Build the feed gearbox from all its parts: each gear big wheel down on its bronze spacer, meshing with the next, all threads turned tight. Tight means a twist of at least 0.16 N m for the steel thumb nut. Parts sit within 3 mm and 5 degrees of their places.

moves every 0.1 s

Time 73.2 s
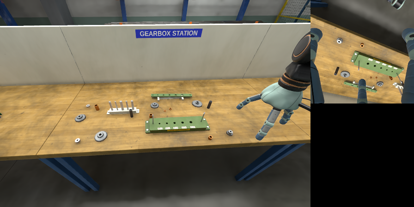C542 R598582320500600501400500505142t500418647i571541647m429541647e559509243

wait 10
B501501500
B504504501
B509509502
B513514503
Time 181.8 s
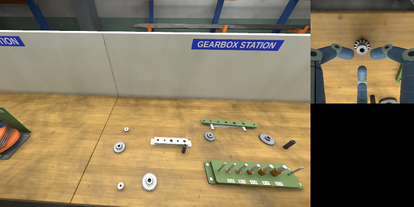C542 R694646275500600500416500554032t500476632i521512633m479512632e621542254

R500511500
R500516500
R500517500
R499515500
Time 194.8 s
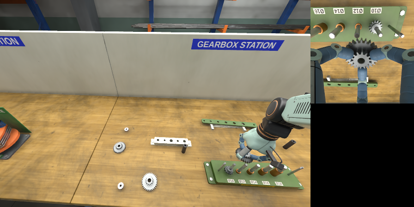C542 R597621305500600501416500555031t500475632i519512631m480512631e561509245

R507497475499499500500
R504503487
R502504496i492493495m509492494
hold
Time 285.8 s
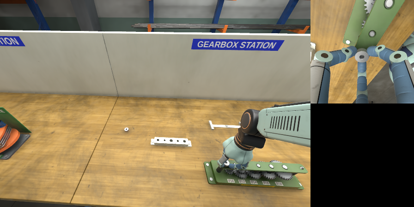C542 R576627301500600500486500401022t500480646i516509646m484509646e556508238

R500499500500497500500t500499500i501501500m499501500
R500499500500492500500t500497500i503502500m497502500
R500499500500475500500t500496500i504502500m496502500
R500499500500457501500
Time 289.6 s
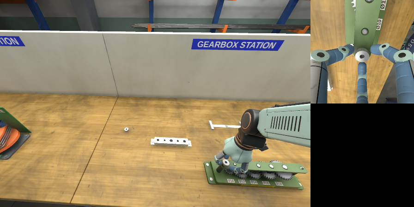C542 R576627301500600501455501411035t500475646i522513646m478513646e556508238

hold
R500501500
hold
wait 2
R500500500500501500500t500505500i496498500m504498500
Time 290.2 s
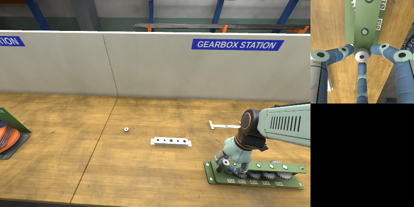C542 R576627301500600501454501411035t500475646i522513646m478513646e556508238

hold
R500500500500503500500i496498500m504498500
R500500500500508500500t500504500i496498500m504498500
R500500500500525500500t500502499i498498499m503498499
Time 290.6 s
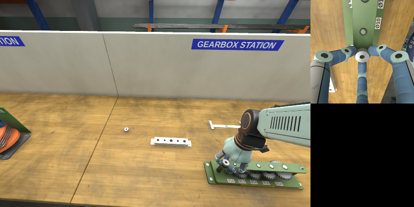C542 R576627301500600501445501416024t500480647i517510646m482510647e556508238

R500500500500543500500t500505498i494496497m506496497
R500500499500551500500t500508496i490494495m510494495
R500500500500552500500t500509496i489494494m510493494
R500499500500553500500t500509496i489495495m510493495
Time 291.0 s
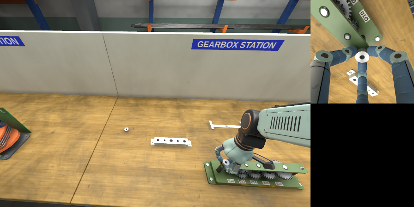C542 R576627301500600500403500476021t500481646i516509645m484510646e556508238

R500499500500552500500
R500499500500553500500
R500499500499553500500
R500499500500553500500
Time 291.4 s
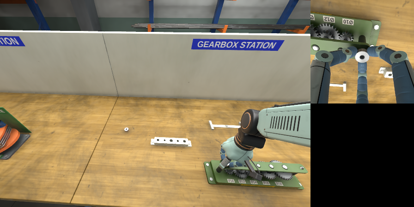C542 R576627301500600500415500552021t500481646i516509645m484510646e556508238

R500499500500553500500
R500499500500552500500
R500499500500553500500
R500499500500553500500
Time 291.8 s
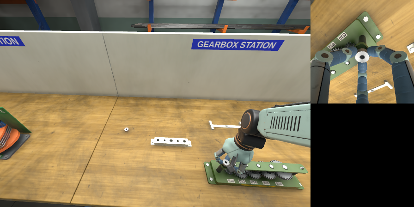C542 R576627301500600500477500597021t500481646i516509646m484510646e556508238

R500499500500552500500
R500499500500552499500
R500499500500552499500
R500499500500552500500
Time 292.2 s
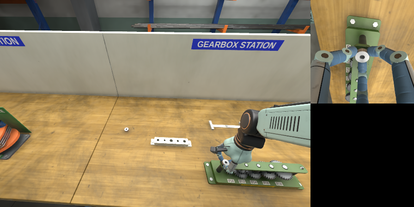C542 R576627301500600500552500585021t500481646i516509646m484510646e556508238

R500499500500553500500
R500499500500553500500
R500499499500553500500
R500499499500552500500
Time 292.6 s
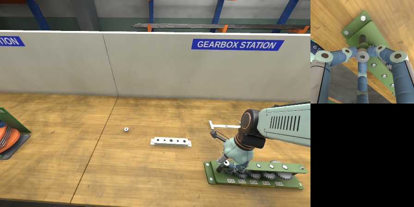C542 R576627301500600500597500523021t500481646i516509646m484510646e556508238

R500499500500552500500
R500499500500553499500
R500499500500553499500
R500499500500553500500
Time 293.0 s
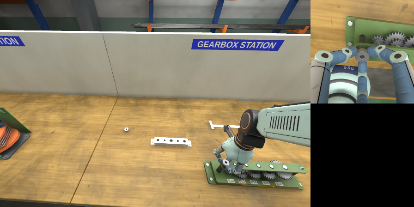C542 R576627301500600500585500448021t500481646i516509646m484510646e557508238

R500499499500552500500
R500499500500553499500
R500499500500552499500
R500499500500553500500
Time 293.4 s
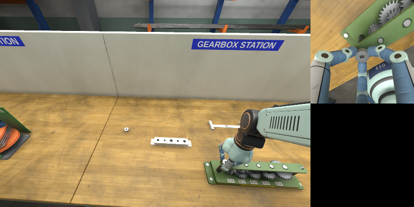C542 R576627301500600500523500403021t500481646i516509646m484510646e557508238

R500499500500549500500
R500499500500531500500
Rm509492494
hold
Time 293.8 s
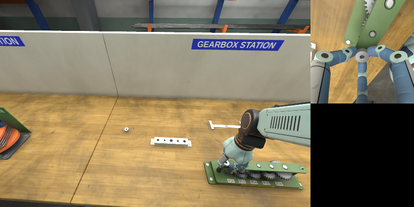C542 R576627301500600500486500401021t500481646i516509646m484509646e557508238

R500499500500500500500
Rt500507497i492496496m507494496
Rt500502499i497499499m503498499
R500498500500499500500t500499500i501500500m499501500
R500499500500497500500t500497500i503501500m497502500
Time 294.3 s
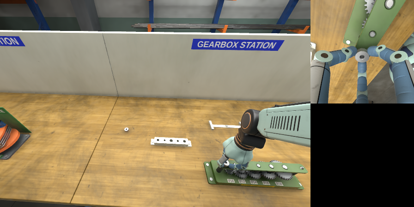C542 R576627301500600500486500401022t500481646i516510646m483510646e556508238

R500499500500492500500t500496500i504502500m497502500
R500499500500476500500
R500500500500461500500m498501500
R500501500500453500500t500498500i502501500m498501500
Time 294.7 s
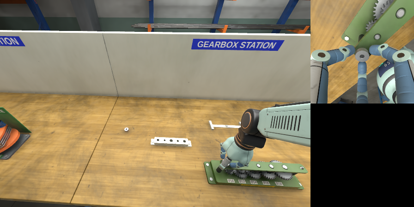C542 R576627301500600500511500401030t500477646i520512646m480512646e556508238

R500500499500452500500
R500500499500452500500
R500500500500452501500i501501501
R500500500500451501500
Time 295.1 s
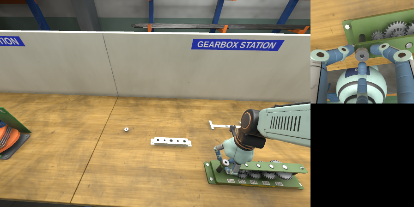C542 R576627301500600500580500440034t500475646i522512646m479512646e556508238

R500500500500452500500
R500500500500452500500t500499501
R500500500500452500500
R500500500500452501500
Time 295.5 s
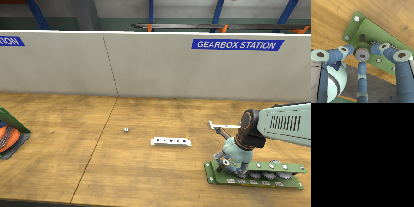C542 R576627301500600500600500507035t500474647i522513647m478512646e556508238

R500500500500452501500
R500500500500452500500
R500500500500452500500
R500500500500451500500
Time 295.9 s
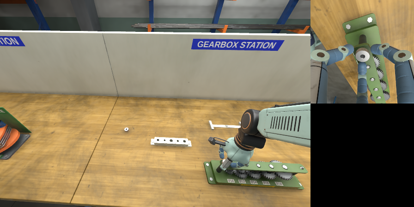C542 R576627301500600500570500571035t500474647i522513647m478512646e556508238

R500500500500455500500
R500500500500472500500
R500500500500490500500
hold
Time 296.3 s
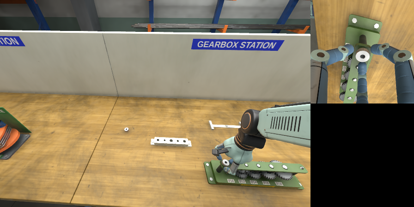C542 R576627301500600500533500594035t500474647i522513647m478512646e556508238

hold
Rt500506500i495497500m503498501
R500500500500501500500
R500500500500503500500t500506500i495497500m504498501
R500500500500508500500t500502499i498499499m502499499
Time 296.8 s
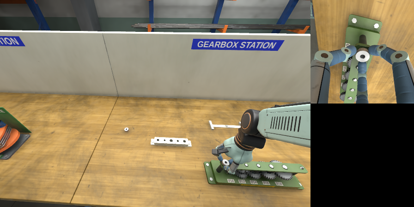C542 R576627301500600500535500594026t500480647i518511647m481511647e556508238

R500500500500523500500t500505498i494496497m506497497
R500500500500538500500t500507496i490494495m509495495
R500500500500545500500t500506498i492496497m507496497
R500500500500547500500t500506498i490497496m506494497
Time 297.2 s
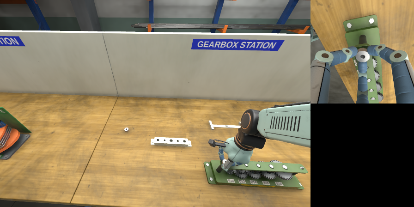C542 R576627301500600500575500566022t500482646i518508646m484511646e556508238

R500499500500547500500t500506498m506494497
R500499500500546500500
R500500500500546500500i489497496
R500500500500547499500t500507497m507493496
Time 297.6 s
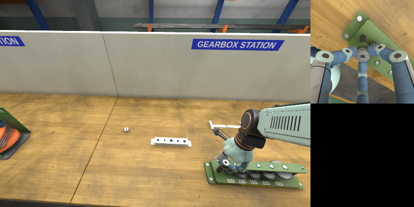C542 R576627301500600500600500503022t500482646i517509646m484510646e556508238

R500499500500547499500
R500499500500543500500i489497495
R500500500500528500500
Rt500508496i486498494m508491495
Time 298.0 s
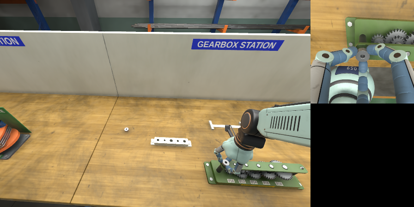C542 R576627301500600500585500447021t500482646i518507646m485511646e556508238

Rt500509496i485499494m508490495
R501499500
Rt500511495i481498492m511488493
Rt500519490i472492484m520482486
